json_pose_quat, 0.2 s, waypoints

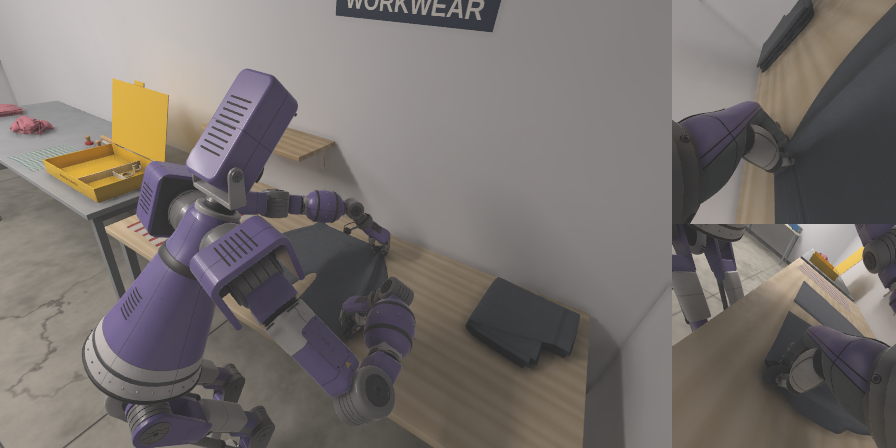R 369 -206 821, 0 0 -100, -24 97 0, 1, tips 16 44 123, 22 61 125, 4 58 126, -13 55 121. L 720 19 819, 26 9 -96, -50 87 -5, 2, tips 16 -36 125, 22 -54 125, 8 -51 127, -12 -47 122. Base. Camera -180 -687 1639, 58 62 -53, 76 -65 7
{"right": {"position": [0.369, -0.206, 0.821], "rotation": [0.000, 0.121, -0.993, 0.000], "gripper": 0.001, "thumb": [0.016, 0.044, 0.123], "index": [0.022, 0.061, 0.125], "middle": [0.004, 0.058, 0.126], "ring": [-0.013, 0.055, 0.121]}, "left": {"position": [0.720, 0.019, 0.819], "rotation": [0.139, -0.259, 0.956, 0.009], "gripper": 0.002, "thumb": [0.016, -0.036, 0.125], "index": [0.022, -0.054, 0.125], "middle": [0.008, -0.051, 0.127], "ring": [-0.012, -0.047, 0.122]}, "base": [0.000, 0.000, 0.000]}

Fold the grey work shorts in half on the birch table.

{"right": {"position": [0.368, -0.198, 0.842], "rotation": [0.001, 0.122, -0.993, 0.001], "gripper": 0.000, "thumb": [0.019, 0.069, 0.110], "index": [0.021, 0.046, 0.119], "middle": [0.005, 0.047, 0.121], "ring": [-0.012, 0.055, 0.121]}, "left": {"position": [0.718, 0.023, 0.826], "rotation": [0.148, -0.256, 0.955, -0.004], "gripper": 0.000, "thumb": [0.019, -0.070, 0.109], "index": [0.020, -0.037, 0.117], "middle": [0.005, -0.038, 0.120]}}
